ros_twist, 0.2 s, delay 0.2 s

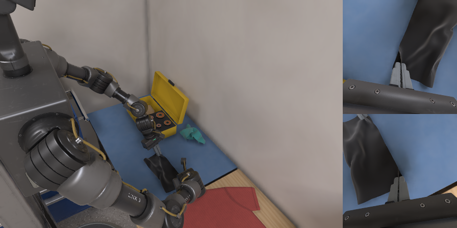R 541 -103 22, 26 46 -85, 96 -22 18, 1. L 521 115 24, 21 -31 -93, -96 -22 -15, 2. Base. Camera 88 -672 1072, 41 64 -65, 85 -52 3

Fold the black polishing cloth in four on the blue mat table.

right_twist: {linear: {x: -0.006, y: -0.001, z: 0.002}, angular: {x: 0.00, y: 0.00, z: 0.02}}
right_gripper: {position: 0.019}
left_twist: {linear: {x: -0.002, y: -0.001, z: 0.007}, angular: {x: 0.00, y: 0.00, z: 0.00}}
left_gripper: {position: 0.019}
cmd_vel: {linear: {x: 0.000, y: 0.000}, angular: {z: 0.00}}
